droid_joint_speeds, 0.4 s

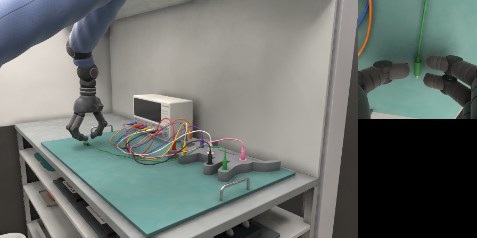R joints 128 23 -123 121 -54 22 8, 633 -28 931, 0 8 -100, -100 5 1, 20, tips 0 -22 159, 15 21 160, -15 20 160. Torso joints 554. Base. Camera -10 -1005 1230, 76 61 -19, 63 -78 0

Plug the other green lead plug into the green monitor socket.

[-0.07, -0.03, -0.02, 0.00, 0.00, -0.07, 0.00, 0.87, 0.000, 0.000, 0.000, 0.000, 0.000, 0.000, 0.000, 0.000, 0.000, 0.000, 0.000, 0.000, 0.000]
